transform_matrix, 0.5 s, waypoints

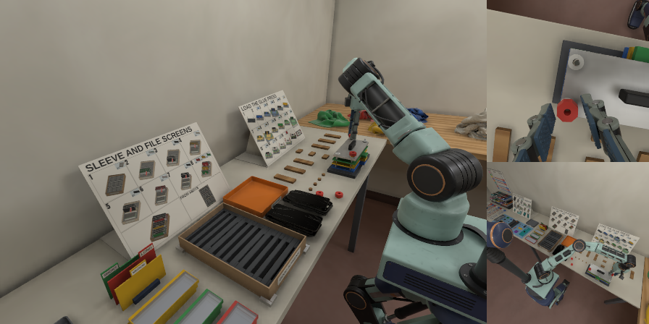R 361 -528 933, 1 0 -100, -44 90 0, 38. Base. Camera 81 680 1360, 55 -71 -44, -80 -59 -5
matrix: -0.897 -0.442 0.005 0.361 -0.442 0.897 -0.002 -0.528 -0.004 -0.004 -1.000 0.933; gripper: 0.038
base: 0.000 0.000 0.000

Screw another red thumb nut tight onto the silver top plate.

matrix: 0.006 -1.000 0.009 0.361 -1.000 -0.006 -0.004 -0.528 0.004 -0.009 -1.000 0.933
